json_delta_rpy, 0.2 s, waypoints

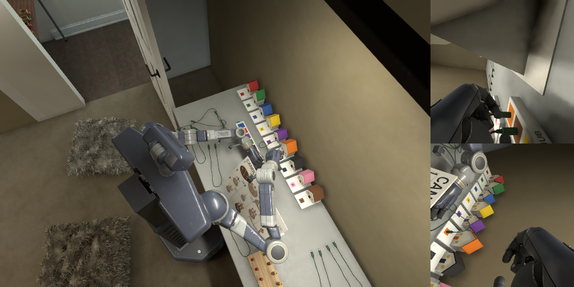R 498 -217 353, 56 -32 -76, 50 87 -1, 12, tips 17 28 106, 17 66 108, 6 44 74, -10 40 66, -21 39 60. L 530 -97 54, 42 -53 -74, 61 77 -20, 13, tips 17 -27 107, 18 -66 107, 7 -44 74, -11 -40 66, -22 -40 58. Base. Camera -48 -436 1607, 26 36 -89, 77 -64 -3

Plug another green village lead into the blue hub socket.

{"right": {"position": {"x": -0.4, "y": 0.5, "z": 0.1}, "rotation": {"roll": -0.1, "pitch": -0.1, "yaw": 0.0}, "thumb": {"thumb_x": -0.6, "thumb_y": -0.1, "thumb_z": 0.3}, "index": {"index_x": -0.2, "index_y": 0.1, "index_z": 0.0}, "middle": {"middle_x": -0.1, "middle_y": 0.0, "middle_z": 0.1}, "ring": {"ring_x": -0.2, "ring_y": -0.7, "ring_z": -0.2}, "little": {"little_x": 0.3, "little_y": 0.0, "little_z": 0.5}}, "left": {"position": {"x": -18.6, "y": 22.1, "z": 26.6}, "rotation": {"roll": -0.1, "pitch": 0.1, "yaw": -0.1}, "grip": 0.13, "thumb": {"thumb_x": 0.2, "thumb_y": 0.0, "thumb_z": -0.5}, "index": {"index_x": -0.5, "index_y": -0.2, "index_z": 0.1}, "middle": {"middle_x": 0.0, "middle_y": 0.3, "middle_z": -0.3}, "ring": {"ring_x": -0.1, "ring_y": 0.0, "ring_z": 0.5}, "little": {"little_x": 0.0, "little_y": 0.1, "little_z": 1.6}}}
